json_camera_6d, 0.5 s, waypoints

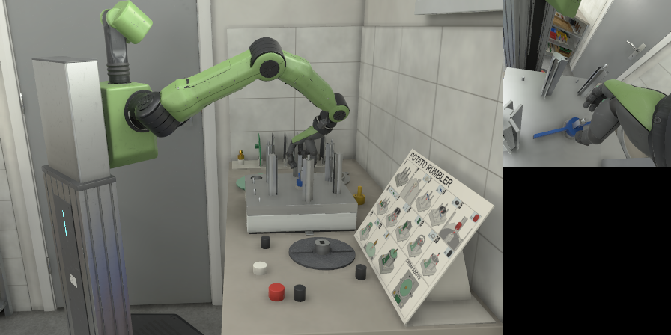R 164 -6 1472, 2 96 29, -80 -16 58, 50, tips 15 14 125, 24 79 125, 7 80 125, -10 41 66. Base. Camera 1360, -2 -95 -30
{"arm": {"position": [0.164, -0.006, 1.472], "rotation": [-0.604, 0.242, -0.759, -0.797, -0.163, 0.582], "gripper": 0.050, "thumb": [0.015, 0.014, 0.125], "index": [0.024, 0.079, 0.125], "middle": [0.007, 0.080, 0.125], "ring": [-0.010, 0.041, 0.066]}, "base": [0.000, 0.000, 0.000]}

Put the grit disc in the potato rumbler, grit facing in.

{"arm": {"position": [0.163, -0.053, 1.458], "rotation": [-0.604, 0.242, -0.759, -0.797, -0.166, 0.581], "gripper": 0.050, "thumb": [0.015, 0.015, 0.124], "index": [0.024, 0.079, 0.125], "middle": [0.007, 0.080, 0.125], "ring": [-0.010, 0.041, 0.066]}, "base": [0.000, 0.000, 0.000]}
